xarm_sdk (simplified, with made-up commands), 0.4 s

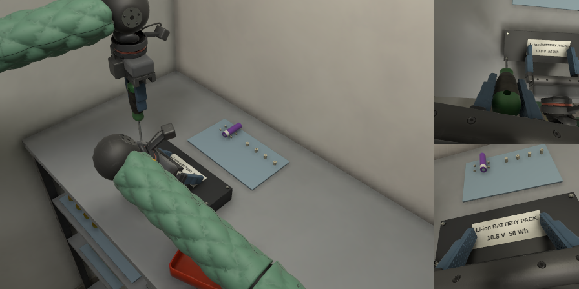R 826 -86 56, 61 -44 -65, -59 -81 0, 100. L 875 21 198, 0 0 -100, -73 -69 0, 32. Base. Camera 208 -237 698, 74 8 -67, 14 -99 4
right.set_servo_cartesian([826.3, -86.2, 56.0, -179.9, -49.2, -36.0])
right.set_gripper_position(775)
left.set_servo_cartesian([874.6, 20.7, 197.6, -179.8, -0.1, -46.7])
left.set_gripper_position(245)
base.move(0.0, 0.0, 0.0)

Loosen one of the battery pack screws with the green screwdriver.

right.set_servo_cartesian([826.3, -86.4, 51.6, -179.9, -48.8, -36.0])
left.set_servo_cartesian([871.6, 19.3, 197.3, -179.8, -0.1, -101.0])
left.set_gripper_position(1)
